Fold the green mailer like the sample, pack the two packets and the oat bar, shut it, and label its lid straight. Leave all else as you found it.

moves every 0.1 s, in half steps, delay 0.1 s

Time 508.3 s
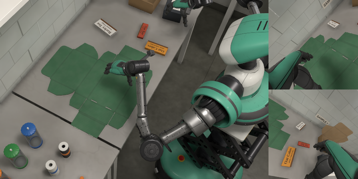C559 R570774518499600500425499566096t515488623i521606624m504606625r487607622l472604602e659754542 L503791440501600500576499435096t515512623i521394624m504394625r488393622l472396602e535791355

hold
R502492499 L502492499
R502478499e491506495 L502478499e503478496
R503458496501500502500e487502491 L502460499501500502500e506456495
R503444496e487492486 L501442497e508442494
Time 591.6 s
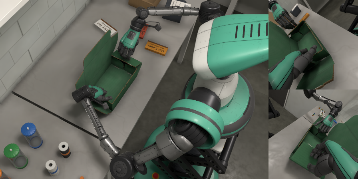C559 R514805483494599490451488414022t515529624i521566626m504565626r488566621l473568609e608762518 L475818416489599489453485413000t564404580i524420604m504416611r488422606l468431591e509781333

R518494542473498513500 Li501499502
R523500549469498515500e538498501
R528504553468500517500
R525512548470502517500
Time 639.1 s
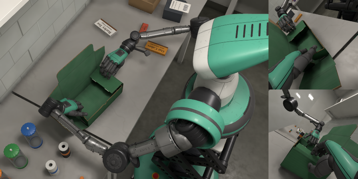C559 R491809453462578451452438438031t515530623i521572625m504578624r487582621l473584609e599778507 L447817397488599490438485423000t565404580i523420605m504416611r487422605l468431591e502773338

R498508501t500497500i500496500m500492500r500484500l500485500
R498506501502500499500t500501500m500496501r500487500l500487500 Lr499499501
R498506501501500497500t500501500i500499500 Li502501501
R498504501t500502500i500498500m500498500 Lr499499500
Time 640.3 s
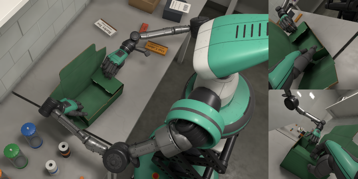C559 R491811454463580453451440437021t515527624i521563625m504564625r487560622l472561609e599778508 L447817397488599490438485423000t565404580i523420605m505416611r487421605l468431591e502773338

Rt500503500i500499500 Lr500499501
R494502496505500496500t500501500 Lr500500501
R491504495509502491500t500499500i500501500m500501500r500501500l500501500 Li501499502
R489508492517502485500i500501500l500502500
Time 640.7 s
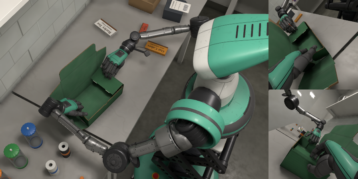C559 R491811453464581454450442436021t515527624i521562625m504563625r487560622l472560609e599777508 L447817397488599490438485423000t565404580i524420605m505416611r487421606l468431591e502773338

R489514492523502482500
R490520494524500482500i500501500 Li501500501
R492526497523500482500e469468509
R494534496521500483500e466472503 Lm500498501
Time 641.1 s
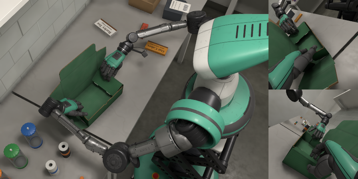C559 R490813452473590467444457429024t515526624i521564625m504565625r487562622l472562609e594771510 L447817397488599490438485423000t565404580i523419606m505416611r487421606l468431591e502773338

R494542496520500481500m500501500r500499500l500501500 Li501501500
R495552494523500478500t500500499i500499500m500499500 Lm500499501
R494558492527500474500t500500499i500499500m500499499r500498499l500502500
R496560495527500474500m500497499l500501500 Li502500500
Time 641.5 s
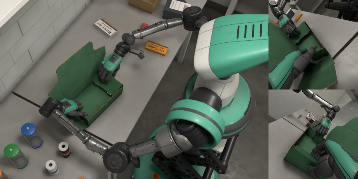C559 R488816451482596479441472424031t515523624i521568625m504569625r487566623l472563609e587765510 L448817397488599490439485423000t565404580i523420605m505415611r487422606l468431591e502773339

R499560498524500475500t500502500i499498500r501496499l500502500
R495502503498500501500t500503500i499498500m500497500r501497499l500503500 L495504503500500500500
Rr501496499 L495504503i502500501
Ri500497499m501496499 L496504502498500501500r499500500
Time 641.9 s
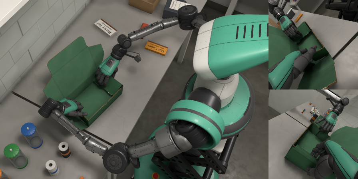C559 R487817450486598486440480423038t515518624i521570626m504571625r487567622l472566609e581763509 L447817397489599491439486422000t565404580i524419605m505415611r487422606l468431591e502773338

Rt501508499i500496499 Lm499500501
Rt501509499i500495499r500496499
Rt501510499m500496499
R501498502496500502500t500510499i500496499m499498499r500498499l500502500 Lm499500500r501500500
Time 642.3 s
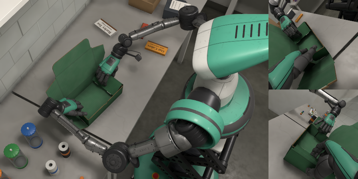C559 R487817450486598485440479423038t515517625i521570625m505570625r487566622l472567609e583764509 L447817397488599491439486422000t565404580i524419605m505415612r486422606l468431591e502773339

R506488504484500508500t501516497i500494498m499497499l501500500 L500510500i500501500
R510480506474500515500t501524495i500489498m500495499r500497499 L499514498
R510480506473500518500t503530492i500486496m500493498l500499500 L499514498
R508486507475500517500t503530491i499484495m500492497r501495499 L499514498i500500501
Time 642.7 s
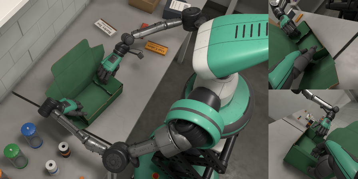C559 R488815451479594473442466426032t515522624i521569625m504569625r487567622l473567609e587766510 L447818397488599491439486422000t565404580i524420605m505416611r487422606l468431591e502773339

R505488506477500516500t503526492r501494498 Li500500501
R503490507479502517500t503527492i499483495m500491497r501493498l500498500
R503492510481502516500t503527492i500482495 Li500500501r499499500
R503494510481502516500t504531489i500481494m501490497l500498500e524526490 Lm500498501
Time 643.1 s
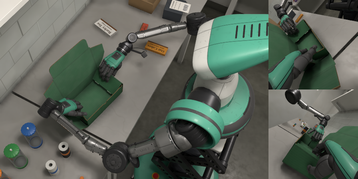C559 R489812451469586460447449432028t515525624i520567625m504567624r488566622l472566609e594773509 L447818397489599492438487422000t565404580i523420605m505417611r487423606l468431591e502773339

R503494510480500514500r500493498 Lr499498500
R504494509480500514500t504533488i499478493m501488497l500498500 Li500499500
R504496509480500514500t504534487i499477492m500488496r501492497l501497499 Lm500498502
R504496509484502512500i499478492 Lm500498502r500499501
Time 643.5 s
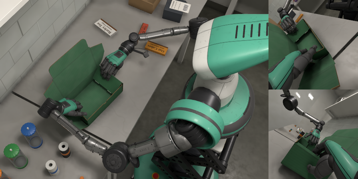C559 R490811452461577450452437439026t515525624i521566626m505567626r487566622l472565610e598778507 L447818397489599492439487422000t565404580i523420605m505416610r486422605l468431591e502773339

R503496505488502508500t503532488i500480493
R500496504t503529490i500482494m500491496r500494498l500498500 Li501500500
Rt502527492i500484495 Lm499498502
Rt502524493i499485495m500492497l500498500
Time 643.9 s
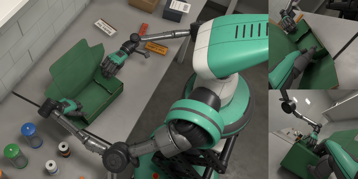C559 R490811453458573446455432443027t515524624i521566626m504566626r487566621l472565609e600782505 L447818398488599492438487422000t565404580i523419605m505416611r487421606l468431591e502773339

Rt502521494i499487496m500493497r500495499 Lr500500501
R500504504t501511498i500494499m500497499r500498499l500499500
R503514505t500501500i501500500m501500500r501500500l500501500
R503522507t500501500m500501500r500501500 Li501501501
R503526507t500501500i500500499
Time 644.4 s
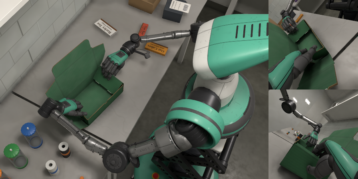C559 R491813454457572445455431444030t515522625i521567626m504567626r488566622l472566610e601783504 L447818398488599492438487422000t565404580i523419605m505415611r487421606l468431591e502773339

R502524504502502499500t500500499i500501500m500501500r500501500l500502500
R496520497505504496500m500501500r500502500
R493512495508504494500t500496500i500504500m500504500r500504500l500504500 Lm500501501r500501499
R491508491508504494500t500497500i499502499m500503499l500502500 Lm500502501
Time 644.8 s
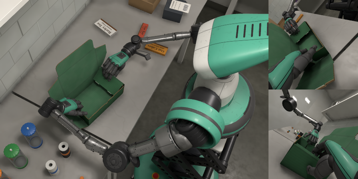C559 R491816454457573447453432443032t515522624i521570626m504570626r487569622l472567609e602784503 L447818398488599492438487422000t565404580i523420605m505414611r487421606l468431591e502773339

R491504491508502494500t500495500i499505499m500505499r500506499l500509500
R491500491507500492500t500499500m500504499r500504500l500507500 Lm499503501
R492500493505500493500i500504500m500501500r500502500
R495502494505500496500t500503500i501500500r500498500l500499500 Lm499503501
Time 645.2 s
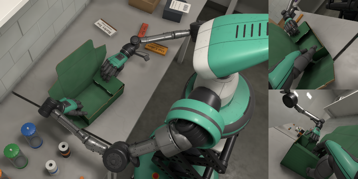C559 R490816453460578452450437440043t515517624i520575625m504575625r487574621l472576610e600782505 L447818398489599492438487422000t565404580i523420605m505414611r487422606l468431591e502773339

Rt500509499i500496500m500497500r500495500l500495500 Li501499500
Rt501509499 Lm499504501
hold
Ri500498500 Lm499504501
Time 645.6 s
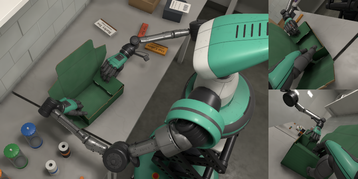C559 R490817453461579453449439439039t515519624i521573625m504573625r487571622l472571610e599780505 L447818398488599492438486422000t565404580i523419605m505416611r487422605l468431591e502773339

hold
Lr500499501
Li501501501m500499500
L500512496497500504500
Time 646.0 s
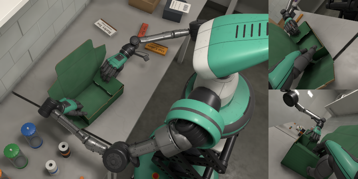C559 R490817453461579453449439439038t515520624i521572625m504573625r487571622l472571610e599780505 L447818398488599492438486422000t565404580i523419605m504418612r487422605l468431591e502773339

Rt500505500 L500510496498500505500
Rt500504500i500500499m500501500 L500510496500500504500m500498500
Rt500503500 L500510496500500504500i500500501
Rt500502500i500501500
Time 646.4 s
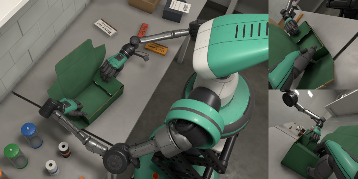C559 R490817452461579453449439439038t515520624i521572625m504573625r487571622l472571610e599780505 L447818398486599494439487422000t565404580i523420605m505417611r487421606l468431591e502773338

hold
Rt500505500i500499501 Lm500498500
Rt500505499i500498500m500499500
Ri500499500
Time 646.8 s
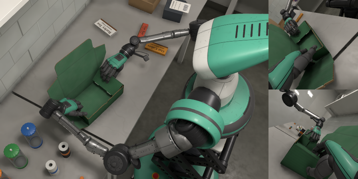C559 R490817452461579453449439439039t515519624i521573625m504574625r487571622l472571610e599780505 L447818398486599494439486422000t565404580i523420605m505416611r487421606l468431591e503774337

Rt500504500 Lm500499501r500501500
Rt500503500m500501500
Rt500502500i500501500
R496506495506500495500e488484508
R495514494517498485500t500501500 Li501500500
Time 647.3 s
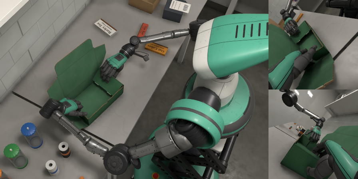C559 R490817452461579453449439439039t515519624i521573625m504574625r487571622l472571610e599780505 L447818398485599494439486422000t565404580i523420605m505416611r487422606l468431591e503774337

R494520492525498479500t500501500 Lm501499501
R493522490528500475500t500502500i500499500
R495516494522502481500r500499500
hold
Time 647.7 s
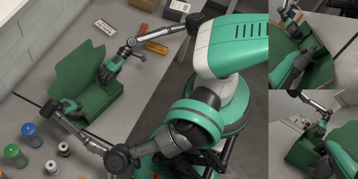C559 R489821451474591467442458430039t515519624i521573625m504574625r487571622l472571610e593773508 L447818398486599494439486422000t565404580i523420605m506416611r487422606l468431591e503774337

R499504498504500498500
Ri500501500 Lm499500501
Rt500501500
R496504497503500496500
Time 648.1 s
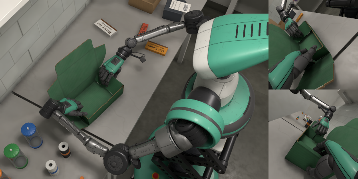C559 R489821451475592470441461429039t515520624i521573625m504574625r487571622l472571610e591770509 L447818398486599494439486422000t565404580i523420605m505416611r487422606l468431591e503774337

R496510495514500487500 Lr500499500
R494516492525500479500
R492518493530500474500t501502500i500499500 Li501501500
R492514493528500475500t501508499i500497500m500498500r500498500e446458493
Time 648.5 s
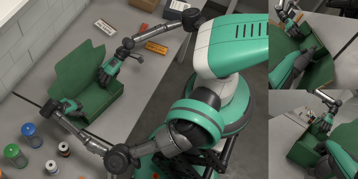C559 R489823451484597481438475426040t515519624i521574625m504574625r487571622l472571610e587767509 L447818398486599494439486422000t565404580i523420605m505416611r487421606l468431591e503774337

R496510495524500480500t502519496i500491498m500495499r500497499
R497506499517500485500t502520495i500491498 Li501500501
R498502501511500490500t502521495i500490498m500494499r500497499l500497500 Lm499498500
R498498501t501519495i500492498m500495499
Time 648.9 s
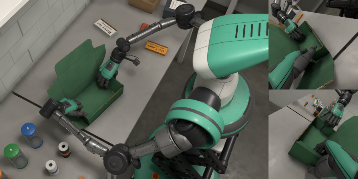C559 R489825452497600495436495424026t516527623i521567624m504569624r487568621l472571610e578760508 L447818398486599494439486422000t565404580i523420605m505416611r487421606l468431591e503774337

R500498500502500499500t501516496i500491498m500495499l500496500
R503498501t501514496i500491498m500495499l500496500 Lr500501500
R503498501499500503500t501514496i499491498m500496500r500499500l500496500 Lm500500501
R503496501495500504500t501514495i499492498m500496500l500496500
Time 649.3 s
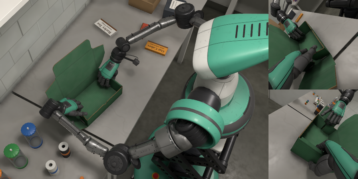C559 R490825452499600497435497424008t516538621i521559623m504563623r487566621l473566610e578760508 L447818398486599494439486422000t565404580i523420605m505415611r487422606l468431591e503774337

R501496502t501515495i500492498m500496500r500499500l500497500
R501496502495500503500t502515494i500490497m500496499r500498500l500497500
R502498504495498504500t502517493i500487495m500495498l500497500 Lr500499500
R504498503495498504500t502518493i499485495m500493498l500497500 Li500499501
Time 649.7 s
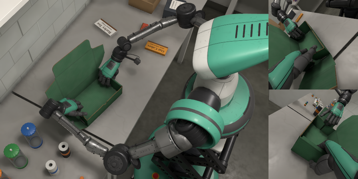C559 R490825453496600495435494424005t516540621i521559624m504560624r487565621l473562610e579760509 L447818398486599494439486422000t565404580i523420605m505416611r487422606l468431591e503774337

R504498505495500504500t502519492i499484494r501498500l500497499
R504498505495500503500t502520491i499483493m501491497l501497499 Lm500500501r499500500
R503500507494500505500t502522490i499481492m501490496r500498500l501497499
R502500508494500505500r500498500
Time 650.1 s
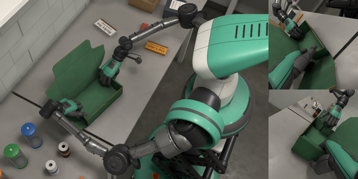C559 R491825453494599491436489424004t516541622i521559624m504560624r488562621l473560609e582761510 L447818398486599494439487422000t565404580i523419605m505416611r487422606l468431591e503774337

Rt503523489i499480492r500498500
Rt503525488i499479491m501489495r500498500
Rt503526487r500497499 Lm500499501
Lr500499500
